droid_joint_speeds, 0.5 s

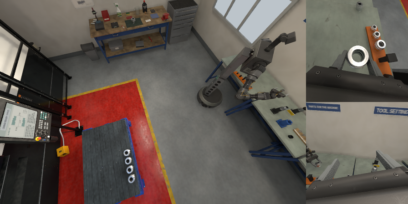R joints -12 60 25 130 -36 17 -124, 449 -313 1291, 60 80 -7, 78 -56 28, 110. L joints 24 69 -87 129 2 -26 -138, 313 241 938, 41 -54 -73, -80 -60 -1, 57. Torso joints 915. Base. Camera -566 -1685 2422, -22 33 -92, 85 53 -1

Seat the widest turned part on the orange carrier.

[0.00, 0.00, 0.00, 0.00, 0.00, 0.00, 0.00, 0.00, -0.28, -0.06, -0.13, 0.18, -0.01, 0.00, -0.66, 0.57, 0.000, 0.000, 0.000, 0.000]
